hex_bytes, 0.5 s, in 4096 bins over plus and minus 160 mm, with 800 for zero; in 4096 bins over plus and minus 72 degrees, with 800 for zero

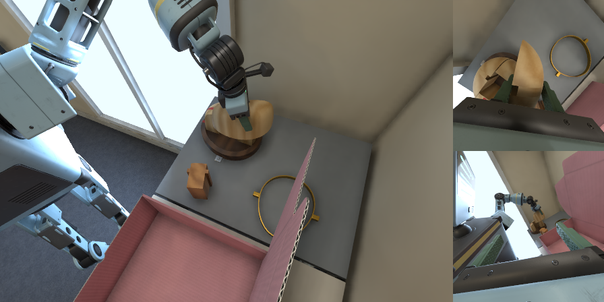R -501 273 -130, 64 7 77, 74 21 -64, 110. L 23 532 412, 26 96 0, 2 0 -100, 52. Base. Camera 1596, -6 86 50, 100 6 0

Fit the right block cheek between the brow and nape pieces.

80080080080080080000048477C8977417FDA999DC800800800
